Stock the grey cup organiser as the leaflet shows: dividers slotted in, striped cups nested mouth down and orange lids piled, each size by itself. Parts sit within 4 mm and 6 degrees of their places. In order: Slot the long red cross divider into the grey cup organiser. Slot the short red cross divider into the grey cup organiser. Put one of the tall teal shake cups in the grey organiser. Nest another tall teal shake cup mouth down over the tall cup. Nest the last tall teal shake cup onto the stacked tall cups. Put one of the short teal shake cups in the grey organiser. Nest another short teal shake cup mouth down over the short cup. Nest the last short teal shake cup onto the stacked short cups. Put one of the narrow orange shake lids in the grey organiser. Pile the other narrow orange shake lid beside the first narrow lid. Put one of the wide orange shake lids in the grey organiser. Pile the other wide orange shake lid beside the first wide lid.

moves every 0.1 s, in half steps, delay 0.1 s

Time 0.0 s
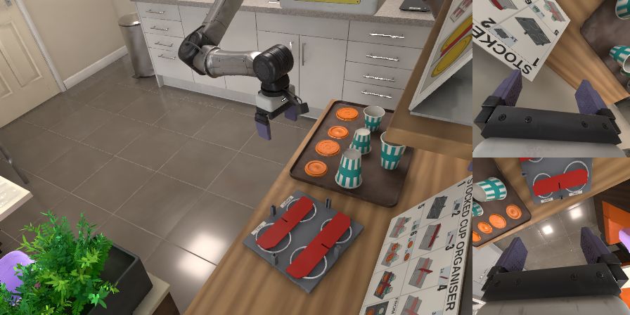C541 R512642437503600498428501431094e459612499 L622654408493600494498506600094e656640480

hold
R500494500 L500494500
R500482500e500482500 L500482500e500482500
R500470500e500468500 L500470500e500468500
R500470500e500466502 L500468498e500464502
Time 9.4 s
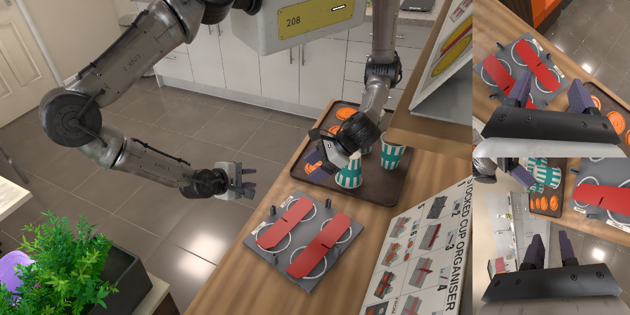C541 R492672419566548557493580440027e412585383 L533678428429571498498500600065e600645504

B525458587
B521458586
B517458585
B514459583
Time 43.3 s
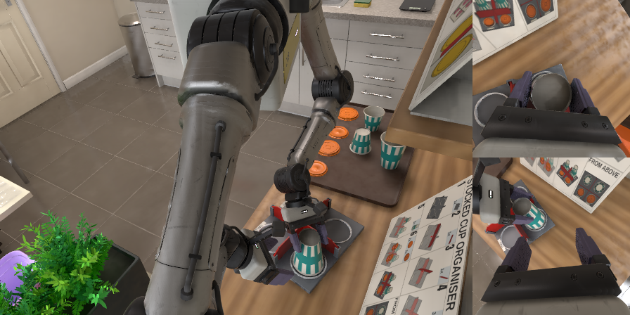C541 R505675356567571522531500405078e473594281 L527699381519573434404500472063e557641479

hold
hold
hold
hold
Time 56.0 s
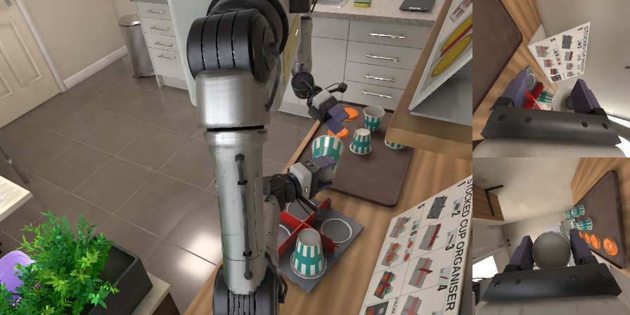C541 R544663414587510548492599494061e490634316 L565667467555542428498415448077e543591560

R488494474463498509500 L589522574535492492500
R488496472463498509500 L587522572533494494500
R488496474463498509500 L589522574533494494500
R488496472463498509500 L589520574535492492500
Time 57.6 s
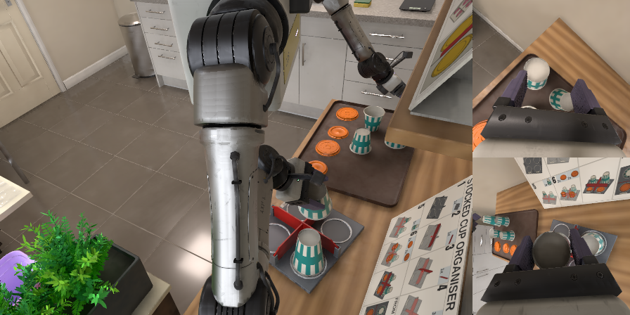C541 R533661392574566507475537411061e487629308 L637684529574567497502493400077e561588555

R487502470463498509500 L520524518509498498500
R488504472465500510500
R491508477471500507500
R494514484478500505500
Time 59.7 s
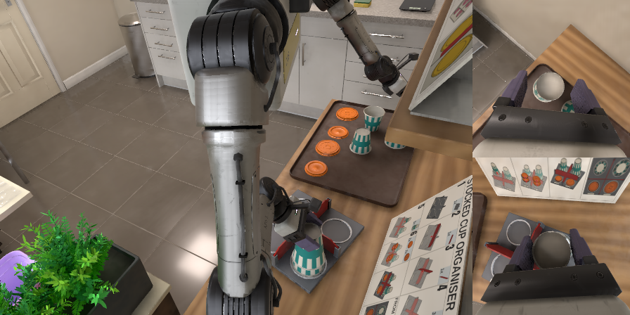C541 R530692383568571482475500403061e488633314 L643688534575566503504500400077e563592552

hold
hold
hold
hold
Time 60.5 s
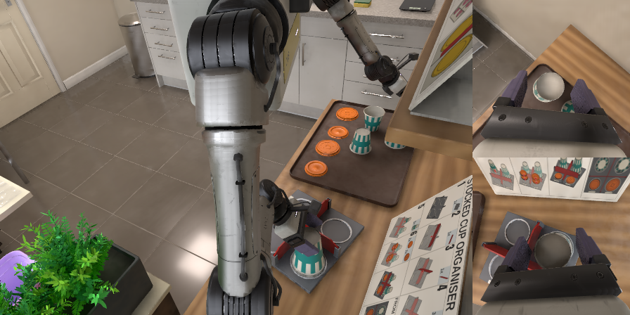C541 R530693383568571482474500403079e488634315 L643688534575566503504500400077e563592552

R487472503 L511536499
R485466502 L513542499
R484464504 L513542499
R486466505 L511534499
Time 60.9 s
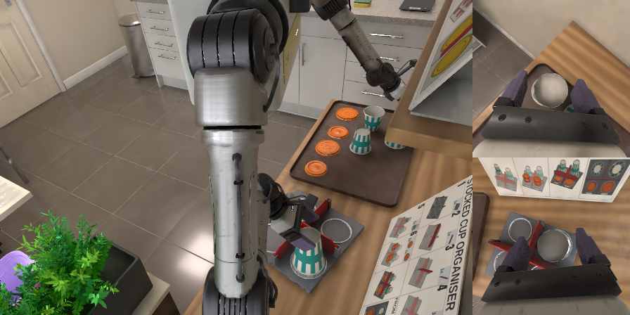C541 R528687384568571482474500403079e487633314 L646696534575566503504500400077e564599547

R489474503 L508526500
R491484502 L506520500
R496492501 L504512501
hold
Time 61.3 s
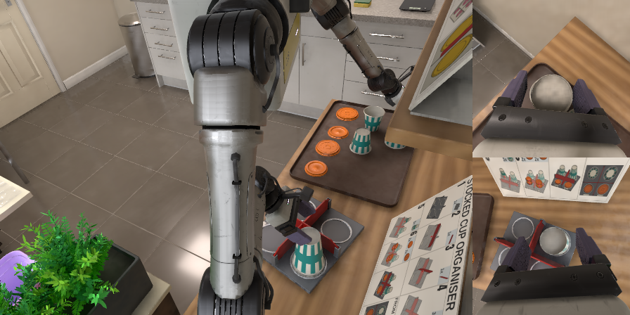C541 R525683384568571482474500403079e485632313 L647701534575566503504500400077e565605543

hold
L500498500500500500485
hold
L502500500
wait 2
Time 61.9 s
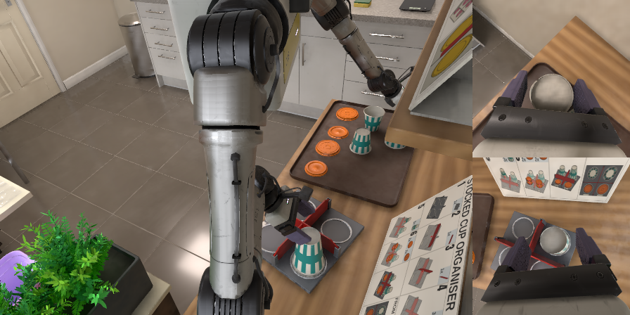C541 R525683384568571482474500403079e485632313 L647701534575566503504500400073e565605542

hold
hold
hold
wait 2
R491496485500490500500 L498476500
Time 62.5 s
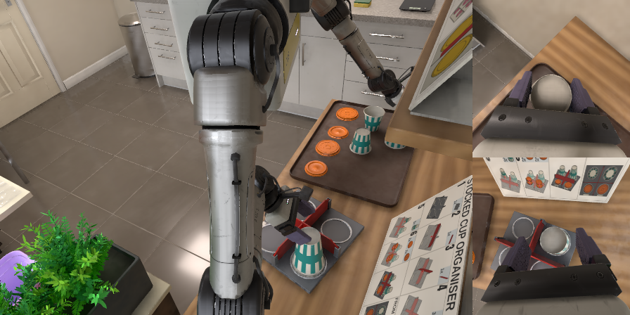C541 R525683384568571482474500403079e485632313 L648701534575566503504500400063e565605542

R479492468500480500500 L497448497
R465486450500472500500 L492418490500502500500
R458484440500464500500e493428414 L484402475500506500500
R451482434500460500500 L473394468500508500500
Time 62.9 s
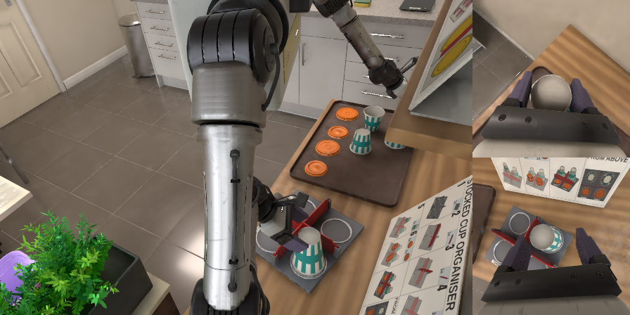C541 R520680377570571492489500401079e483626305 L646689533575566502503500400062e565597548

R453482432500460500500 L467398459500510500500
R451484434500460500500 L458408446500512500500
R454484437500462500500 L449426431498514500500
R462488447500468500500 L439450416498516500500
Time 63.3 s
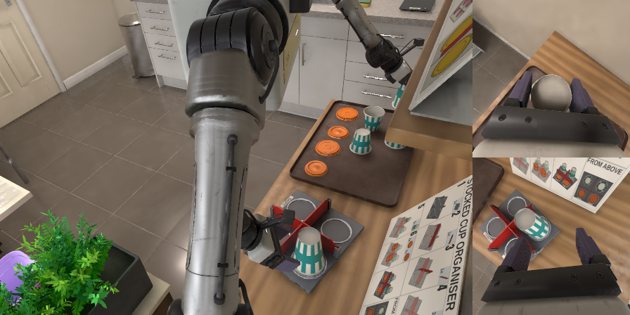C541 R510677363569571513518500402079e481607287 L639669523575566497496501400062e562579558

R472490462502478500500 L432470409500520500500
R486496482 L429484406500520500500
R495498495500496500500 L429492408500520500500
L427496405500520500500
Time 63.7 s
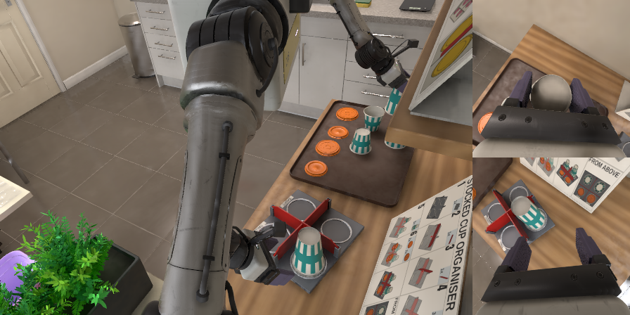C541 R506675356567571522531500405079e478595280 L625663504574566487483500402062e559575560

L429496406498522500500e509522490
L428496403498522500500
L429494406500520500500
L425496405500520500500
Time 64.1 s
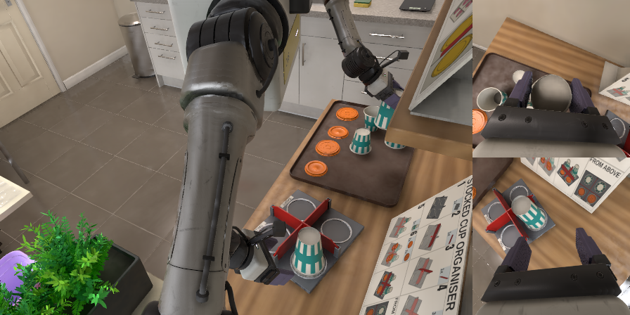C541 R505675357567571522532500405079e477594280 L610662485571566476468500405062e560580558

L427494405500520500500
L427494407500520500500
L427496405500522500500
L427496405500522500500
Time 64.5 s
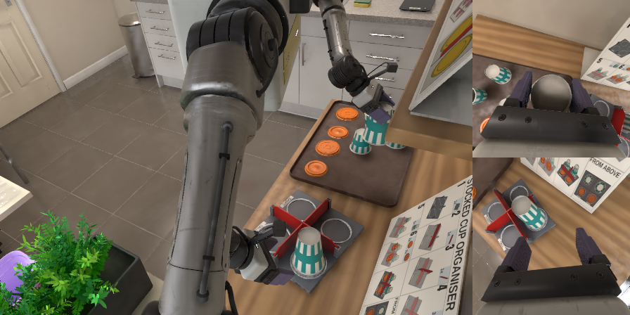C541 R505675357567571522532500405079e477595280 L593661462567566465453501412062e563593551

L427496405500520500500e514564454
L427494407500520502500e514564446
L427494405498520501500e511568441
L427496407500520500500e507572434
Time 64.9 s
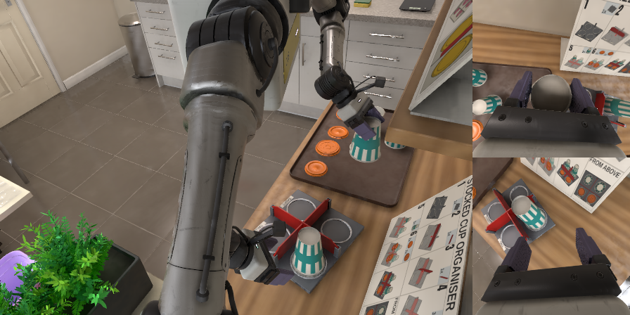C541 R505675357567571522532500405079e477594280 L580660445561566457442500418062e565603544

L425496407500522500500
R500500498 L425494405500522500500
L427494407500520500500
L425496407500520500500
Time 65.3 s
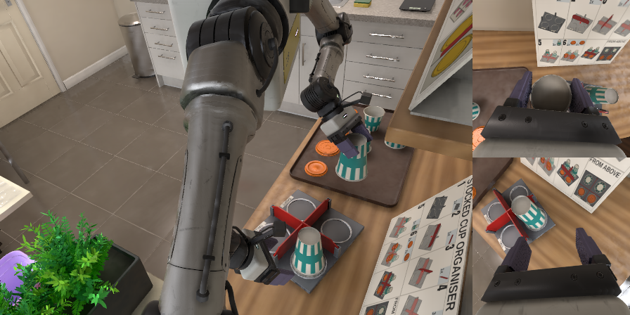C541 R506675356567571522532500405079e477594280 L565659426554566448431501428062e566618529

L425496407500520500500
L427494407500520500500
L427494407500520502500
L425496407500520502500e486540400
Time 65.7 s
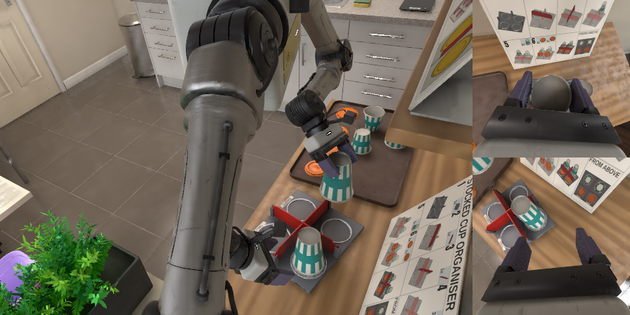C541 R506675356567571522532500405079e478594280 L547658404545566440420501440062e562634504

L424500409500520500500
L426506409500520500500
L431512414500518502500
L450522438500514500500
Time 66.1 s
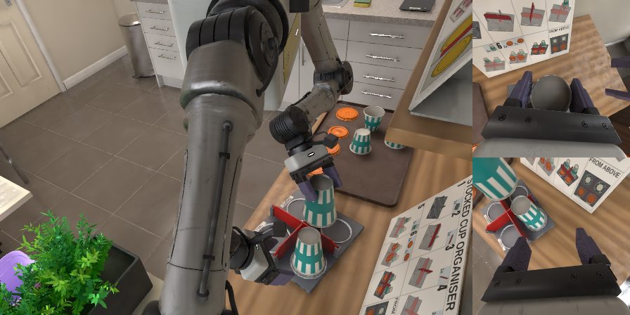C541 R506675356567571522532500405079e478594280 L534658387538566435413501450062e559639489

L472528464500508500500
L488522489500504500500
hold
L500502500
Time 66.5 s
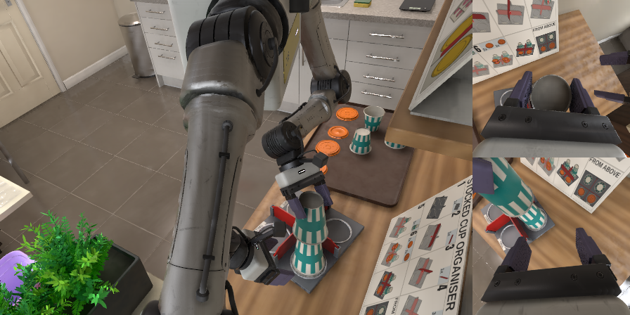C541 R506675356567571522532500405079e478594280 L528663380534566433411501455062e556641480

hold
L500504500
L500522500
L500546500501500502500
L500568500
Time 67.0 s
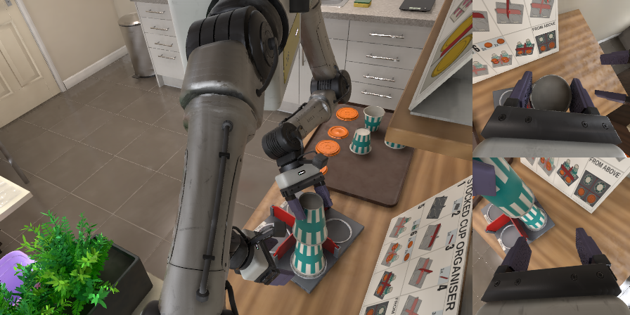C541 R506675356567571522532500405079e478594280 L528665380534566433411501455062e555641480

L500582500
L500584502
L500578502
L500560500
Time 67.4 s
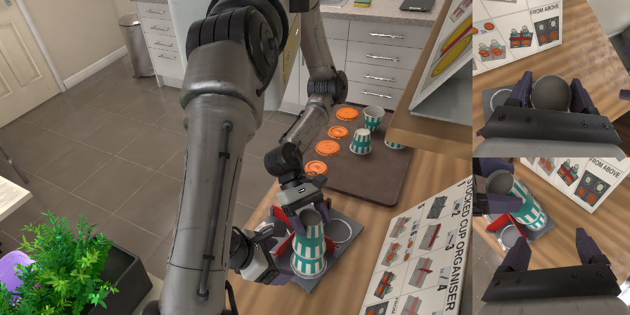C541 R506675356567571522532500405079e478594280 L528680380534567434411500455062e553642481

L500544500
L500532500
L500526502500502500517
L500516500
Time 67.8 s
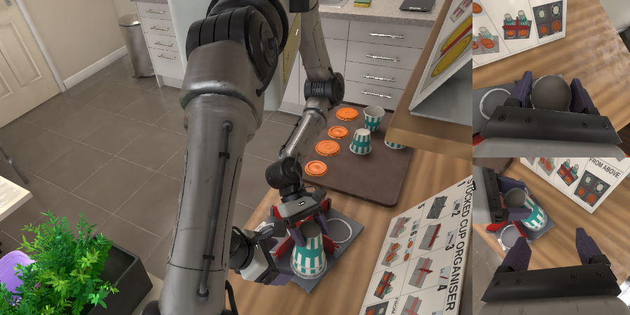C541 R506675356567571522532500405079e478594280 L529691380534567433411500455062e551643481

hold
hold
hold
hold
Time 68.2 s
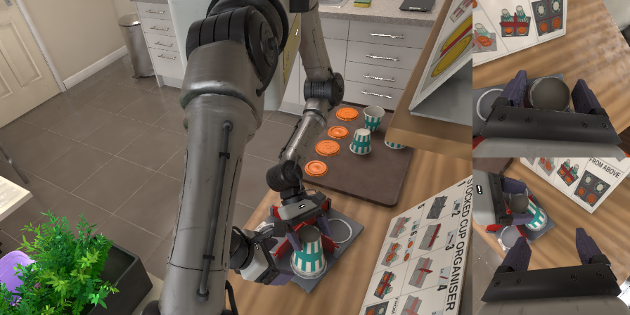C541 R506675356567571522532500405079e478594280 L528693380533567433410500456079e551643481

hold
hold
L496478509
L491452518500498498493
L493424529
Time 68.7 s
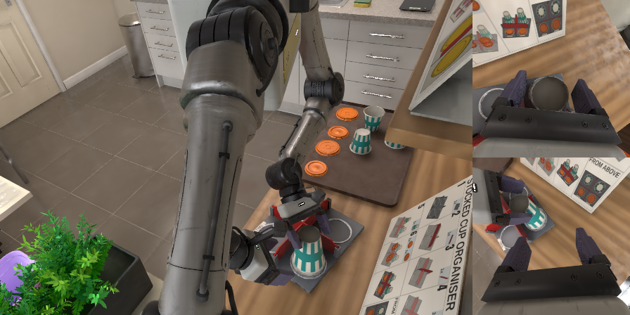C541 R506675356567571522532500405079e478594280 L528690381533567433410500456079e551643481

L499410537500494500500
L522426559500486500500
L545458582500476500500
L560490598501470502500
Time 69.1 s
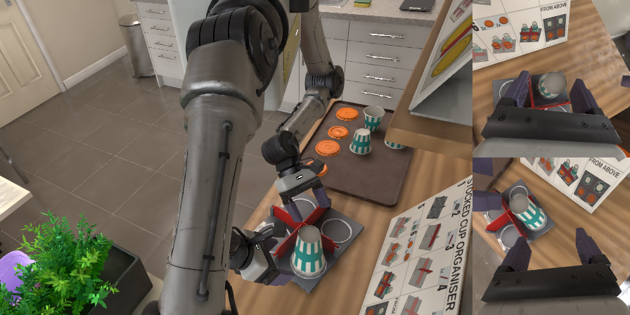C541 R505675356567571522532500405079e478594280 L530674391537567436414500450072e553641489

L561510602501466502500e504476590
L561520602500466500500
L561522602500466500500
L560522604500466500500
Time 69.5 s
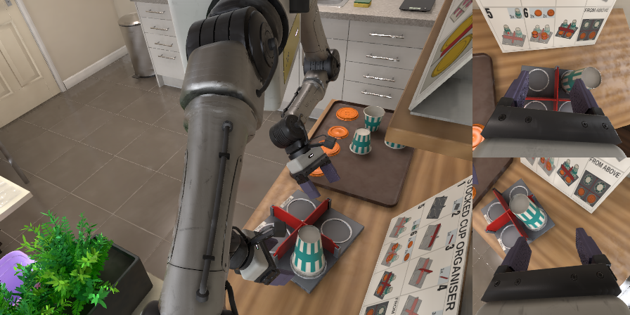C541 R505675356567571522532500405079e478594280 L542676412550568446428499431072e553636508

L558522604501466502500
L559522602501466502500
L559520602502466500500e500458564
L558522604502466500500e501456560
